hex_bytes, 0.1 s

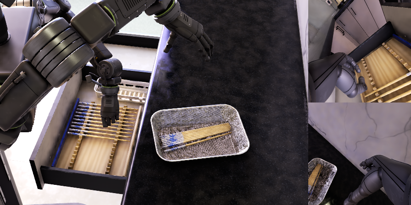R 89 703 865, -1 100 0, 99 1 -12, 81, tips 13 -10 103, 18 89 104, 3 90 105, -11 90 102, -24 88 86. L -152 1225 1102, 1 100 7, 3 -8 100, 5, tips 15 -27 90, 15 -52 91, 5 -37 61, -9 -33 53, -18 -33 47. Base. Camera 1362, 1 71 70, 100 -1 0

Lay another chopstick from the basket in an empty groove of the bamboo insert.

8008008008008008000008008008008008008008008008008008008008008008007497B27117FC7E5797F11800800800800800800800800800801801813800800800800800800
